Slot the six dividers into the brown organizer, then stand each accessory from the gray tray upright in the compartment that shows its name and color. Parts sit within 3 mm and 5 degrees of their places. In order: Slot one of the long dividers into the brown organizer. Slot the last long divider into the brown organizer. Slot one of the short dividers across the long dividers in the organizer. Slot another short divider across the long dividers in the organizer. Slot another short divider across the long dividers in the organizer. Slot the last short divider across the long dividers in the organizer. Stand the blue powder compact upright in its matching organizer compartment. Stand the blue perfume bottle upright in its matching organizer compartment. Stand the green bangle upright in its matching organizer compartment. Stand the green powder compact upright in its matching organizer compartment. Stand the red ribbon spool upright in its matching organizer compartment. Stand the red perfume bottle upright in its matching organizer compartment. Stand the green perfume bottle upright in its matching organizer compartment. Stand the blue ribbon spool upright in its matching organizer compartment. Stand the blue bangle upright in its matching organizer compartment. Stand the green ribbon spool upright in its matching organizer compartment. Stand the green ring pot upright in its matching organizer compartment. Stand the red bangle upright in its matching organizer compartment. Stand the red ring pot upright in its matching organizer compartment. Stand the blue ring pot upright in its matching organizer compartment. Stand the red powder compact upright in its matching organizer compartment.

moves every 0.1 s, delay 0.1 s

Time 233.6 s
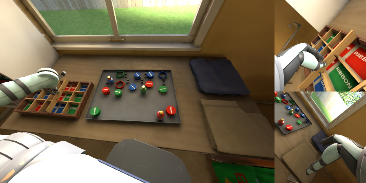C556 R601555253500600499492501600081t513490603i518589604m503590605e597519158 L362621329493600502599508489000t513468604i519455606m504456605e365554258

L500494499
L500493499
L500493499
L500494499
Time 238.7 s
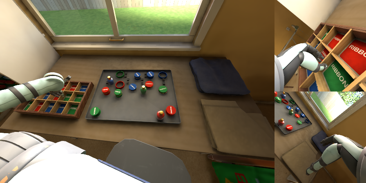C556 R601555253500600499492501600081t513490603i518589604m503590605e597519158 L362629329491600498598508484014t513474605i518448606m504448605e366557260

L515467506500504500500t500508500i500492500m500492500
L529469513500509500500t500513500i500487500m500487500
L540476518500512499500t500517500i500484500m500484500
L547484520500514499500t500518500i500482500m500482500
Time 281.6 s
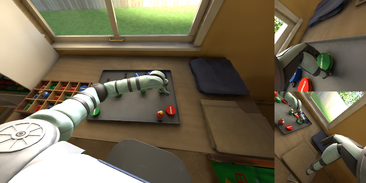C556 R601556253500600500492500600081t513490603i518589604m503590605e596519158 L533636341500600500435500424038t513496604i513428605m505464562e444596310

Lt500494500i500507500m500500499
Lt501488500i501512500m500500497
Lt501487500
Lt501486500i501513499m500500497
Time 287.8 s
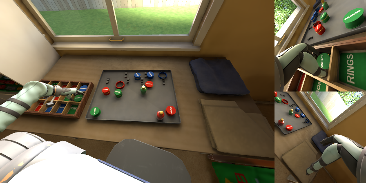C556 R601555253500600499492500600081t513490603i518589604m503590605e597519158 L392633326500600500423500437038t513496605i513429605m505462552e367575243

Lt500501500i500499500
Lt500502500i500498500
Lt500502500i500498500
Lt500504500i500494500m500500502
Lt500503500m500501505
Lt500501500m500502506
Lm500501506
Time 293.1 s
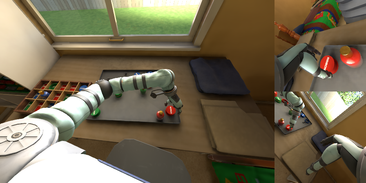C556 R601555253500600499492500600081t513490603i518589604m503590605e596519158 L539630301500600499424500565044t513500605i513422605m505464562e451593311

L499509500
L499505499
L499502499
hold
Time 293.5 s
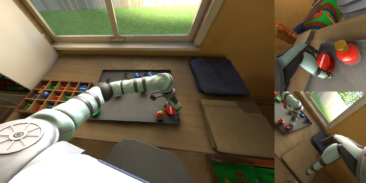C556 R601555253500600500492500600081t513490603i518589604m503590605e596519158 L539634301500600499424500565044t513500605i513422605m505464562e451595310

hold
Lt500498500i500502500
Lt500496500i500504500
Lt500496500i500504500
Lt500496500i500504500
Lt500496500i500504500
Li500504500
Lt500497500i500505500
Lt500497500i500505500
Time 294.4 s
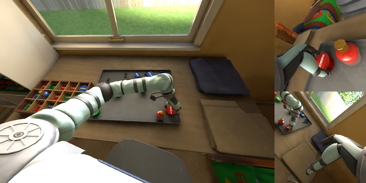C556 R601555253500600500492500600081t513490603i518589604m503590605e596519158 L539634301500600499424500565035t513494605i513429605m505464562e451595310

Lt500497500i500505500
Lt500501500i500501500
Lt500497500i500504500m500500499
Lt501492499i501508499m500500498
Lt501488499i501510499m500500497
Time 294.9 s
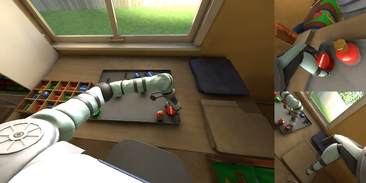C556 R601555253500600500492500600081t513490603i518589604m503590605e596519158 L539634301500600499424500565032t513492605i512433606m505464562e451595310

L499497499i501510499m500500497
L499492499t500488499i501512498m500500497
L499481500m500500497
L499469500
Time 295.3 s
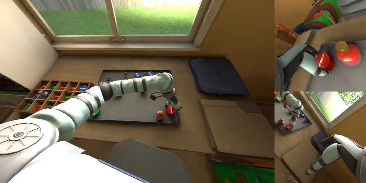C556 R601555253500600499492500600081t513490603i518589604m503590605e596519158 L539631301500600500424500565030t513491604i513434605m505463558e451593311

L498457499m500500497
L494452500
L477462506500499500500
L459477511500498500500m500499498e462491507
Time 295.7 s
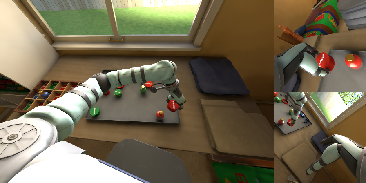C556 R601555253500600500492500600081t513490603i518589604m503590605e596519158 L537614302500600500424500565030t513491604i513434605m505463555e450585316

L448488514500496500500e451498501
L445494515500495500500
L445497515499495500500
L445498515499494501500
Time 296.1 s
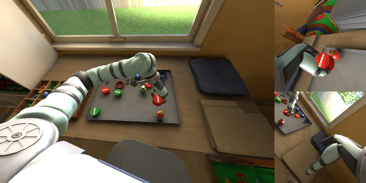C556 R601555253500600500492500600081t513490603i518589604m503590605e596519158 L512610309501600500419501559030t513491604i513434605m505462553e425581316

L445499515500493501500
L445500515500493501500
L445500515499492500500
L445500515499490500500e453489473
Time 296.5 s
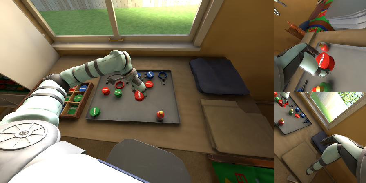C556 R601555253500600500492500600081t513490603i518589604m503590605e596519158 L489609315501600500413501549030t513491604i513434605m505462553e401577307

L445500515500489501500
L445500515500488501500
L446500515500487501500
L446500514500486501500
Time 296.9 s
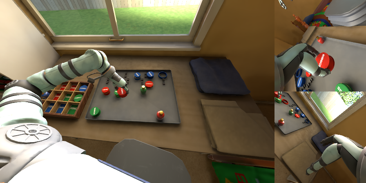C556 R601555253500600500492500600081t513490603i518589604m503590605e597519158 L465610322501600500405501533030t513491604i513434605m505462553e383568293

L446499514500485501500
L446499515500485501500e477474469
L446499515500484500500e481477469
L446500514500483500500
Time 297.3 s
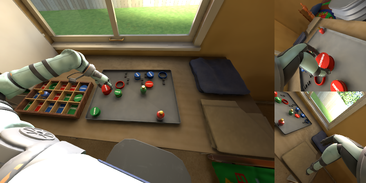C556 R601555253500600500492500600081t513490603i518589604m503590605e597519158 L442610329501600500400501510030t513491604i513434605m505462553e372557279

L446500514500483501500
L446499514500482501500
L446499515500481501500
L446499515500481501500
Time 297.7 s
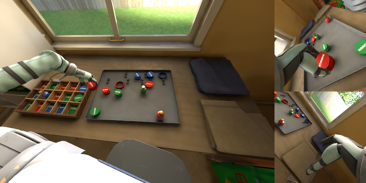C556 R601555253500600500492500600081t513490603i518589604m503590605e597519158 L421610335501600500401501486030t513491604i513434605m505462553e369552271

L446500514500481501500
L446501514500481501500
L446503514500481501500
L447506514500482501500
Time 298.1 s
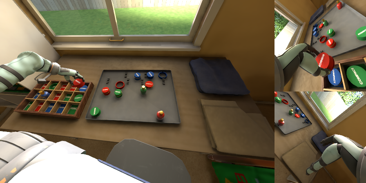C556 R601555253500600500492500600081t513490603i518589604m503590605e597519158 L395610342501600500410501456030t513491604i513434605m505462553e366555263

L450511513500483501500e501506501
L456515511500485501500
L468520507500490501500
L482522504501494501500
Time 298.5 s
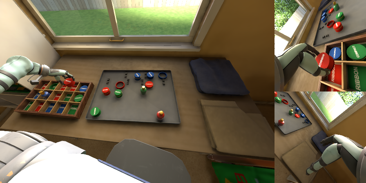C556 R601556253500600499492500600081t513490603i518589604m503590605e597519158 L377618347501600500421500439030t513491604i513434605m505462553e367560265

L492514501
hold
Lt502488499i501511499m500500499
hold
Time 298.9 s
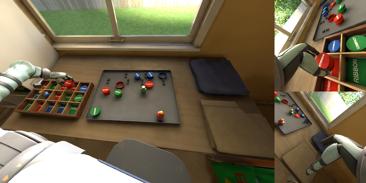C556 R601556253500600499492501600081t513490603i518589604m503590605e597519158 L374621348500600500422500437030t513491604i513434605m505462553e368563265

hold
hold
L500503500
L499507500
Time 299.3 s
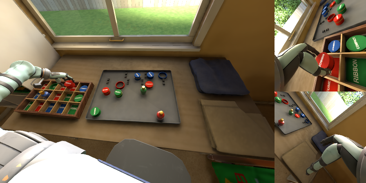C556 R601556253500600499492501600081t513490603i518589604m503590605e597519158 L374622348500600500422500437030t514491604i513434605m505462552e368563266

L499510499
L500513498
L501513499
L501512499
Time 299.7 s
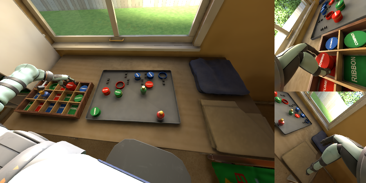C556 R601556253500600499492501600081t513490603i518589604m503590605e597519158 L374628348500600500422500437030t514491604i513434605m505462552e369568266

L500510499
L500507499t500488499
L501503499
L501500499t500491499i501509499
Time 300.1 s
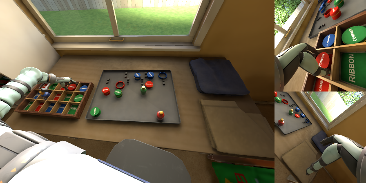C556 R601556253500600499492501600081t513490603i518589604m503590605e597519158 L374632348500600500422500437030t513491604i513434605m505462552e369570267

L500499499t500497500i500503500
Lt500501500i500499500
Lt500501500i500499500
Lt500502500i500498500
Lt500502500i500498500
Lt500505500i500494500m500500502
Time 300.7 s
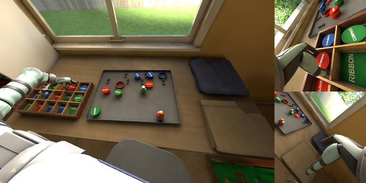C556 R601556253500600499492501600081t513490603i518589604m503590605e597519158 L374633348500600500422500437034t513493604i513431605m505462552e370571267

Li500493500m500501505
Lt500503500i500495500m500502506
Lm500501506
Lm500500505
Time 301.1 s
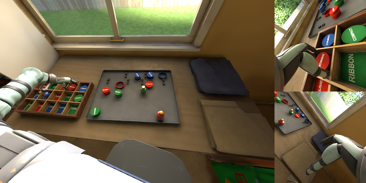C556 R601556253500600499492501600081t513490603i518589604m503590605e597519158 L374633348500600500422500437040t513497604i513425606m505464559e370571267

hold
hold
L500484499t499499500
L502469499t499497500i500502500m500500501
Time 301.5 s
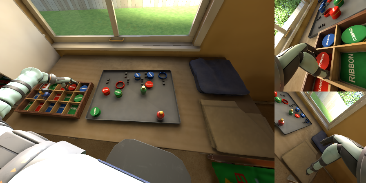C556 R601556253500600499492501600081t513490603i518589604m503590605e597519158 L374630348500600501423500437041t513497604i513425606m505464562e369569266

L512462500t499491500i500507500e494472497
L523461502t500488500i500511500e495469500
Re500501500 L537468503500501500500t500489500i500511500
L548477503t500499500i500502500
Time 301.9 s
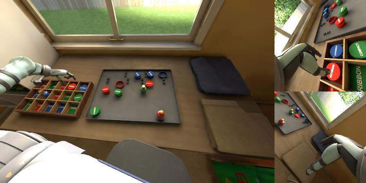C556 R601554253500600499492501600081t513490603i518589604m503590605e597519158 L383614349499600500422500437025t513487604i513435606m505464562e367555265

L552485501500502499500t501495499i501506499m500500498
L553493499t500499500i500503500m500499500
L554495498500502499500t500497500
L554497497t500498500i500503500
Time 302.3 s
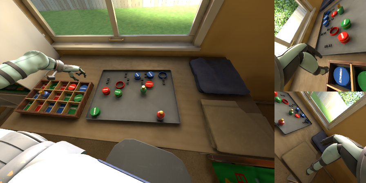C556 R601555253500600499492501600081t513490603i518589604m503590605e597519158 L407611350499600500421500439021t513484604i513438605m505463562e368549270

L554498495500502499500t500499500i499500500
L554498492i500499500
L554498490501502499500i500499500
L554498489501502499500
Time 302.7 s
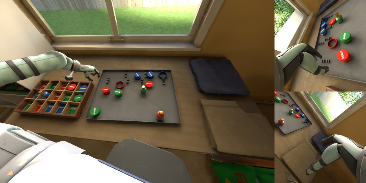C556 R601555253500600499492501600081t513490603i518589604m503590605e597519158 L430611347500600500419500441020t513483604i513438605m505463562e372545277

L553498487500502499500
L553499485500502500500m500501500
L552499483500502500500
L551498481500502499500
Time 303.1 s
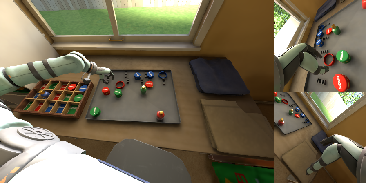C556 R601555253500600499492501600081t513490603i518589604m503590605e597519158 L451611341499600500418499443020t513483604i513438605m505463562e374552283

L551498479500502499500
L550498477500502499500
L548498475
L547498474500502499500
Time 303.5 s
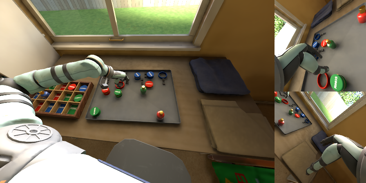C556 R601555253500600499492501600081t513490603i518589604m503590605e597519158 L475611331500600500416500446020t513483604i513438605m505464562e385568297

L547498472
L546499470500502500500e540527524
L544499469
L543499467500502499500
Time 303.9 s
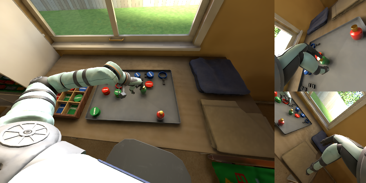C556 R601555253500600499492501600081t513490603i518589604m503590605e596519158 L496611319499600500415500448020t513483604i513438605m505464562e403579307

L542499465
L540499464499501500500
L537500465499502500500
L532502467
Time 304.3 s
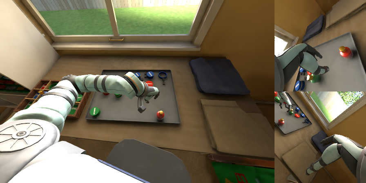C556 R601555253500600499492501600081t513490603i518589604m503590605e596519158 L512611305499600500414500450020t513483604i513438605m505464562e419584313

L525505472
L518506478
L509504488500501499500
hold
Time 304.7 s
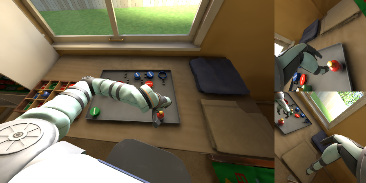C556 R601555253500600499492500600081t513490603i518589604m503590605e596519158 L522614295500600500413500451020t513483604i513438605m505464562e435588314

L499499499
L499498499500500500500
hold
hold
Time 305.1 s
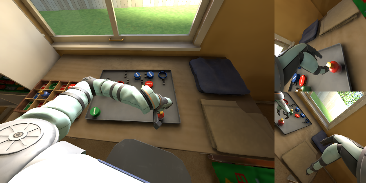C556 R601555253500600499492500600081t513490603i518589604m503590605e596519158 L522614294500600500413500451020t513483604i513438605m505464562e437589314

hold
hold
L497499500
L497500500
hold
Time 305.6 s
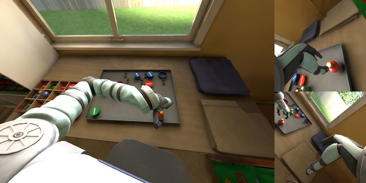C556 R601555253500600500492500600081t513490603i518589604m503590605e596519158 L522614295500600500413500451020t513483604i513438605m505464562e436589314

hold
hold
L499506500
L500515500
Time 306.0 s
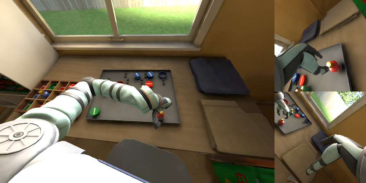C556 R601555253500600500492500600081t513490603i518589604m503590605e596519158 L522615295500600500413500451020t513483604i513438605m505464562e435590313

L499518499
L499516499
L499513499
L499510499
